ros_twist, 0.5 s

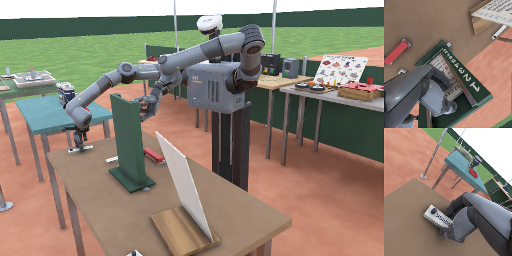R 618 -448 17, -1 -2 -100, -37 -93 2, 27, tips 16 25 124, 25 68 125, 6 68 125, -13 42 57. L 626 17 296, 96 -29 -1, 0 -3 100, 36, tips 16 -20 124, 26 -72 125, 6 -73 125, -14 -43 56. Base. Camera 1345 895 612, -73 -60 -34, -63 78 -3

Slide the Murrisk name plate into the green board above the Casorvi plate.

right_twist: {linear: {x: 0.000, y: 0.000, z: 0.000}, angular: {x: 0.00, y: 0.00, z: 0.00}}
right_gripper: {position: 0.012}
right_thumb: {thumb_x: 0.000, thumb_y: 0.000, thumb_z: 0.000}
right_index: {index_x: 0.000, index_y: 0.000, index_z: 0.000}
right_middle: {middle_x: 0.000, middle_y: 0.000, middle_z: 0.000}
right_ring: {ring_x: 0.000, ring_y: 0.003, ring_z: -0.003}
left_twist: {linear: {x: -0.043, y: 0.005, z: 0.000}, angular: {x: -0.07, y: 0.15, z: 0.06}}
left_gripper: {position: 0.044}
left_thumb: {thumb_x: 0.000, thumb_y: 0.008, thumb_z: 0.000}
left_index: {index_x: 0.001, index_y: -0.009, index_z: 0.000}
left_middle: {middle_x: 0.000, middle_y: -0.010, middle_z: 0.000}
left_ring: {ring_x: 0.000, ring_y: 0.007, ring_z: 0.018}
cmd_vel: {linear: {x: 0.000, y: 0.000}, angular: {z: 0.000}}
